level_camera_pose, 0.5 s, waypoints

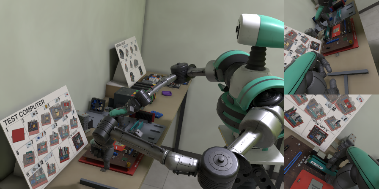R -70 652 1217, -8 100 1, -95 -8 30, 12, tips 15 34 124, 24 61 125, 6 61 125, -10 41 61, -21 38 57. L -68 598 865, 0 100 0, 15 0 -99, 8, tips 18 -30 107, 18 -64 108, 7 -44 74, -10 -41 66, -22 -39 60. Base. Camera 1565, 3 35 94, 100 -10 0
R482663554492600501405492530012t500500500i500500500m500500500r500500500l500500500 L483649466500600500515500401008t500500500i500500500m500500500r500500500l500500500 B500500500

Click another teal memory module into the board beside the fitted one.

R482664555492600501405492530012r500500503l501502503 L483649466501600500515500401008t501500499l500499500
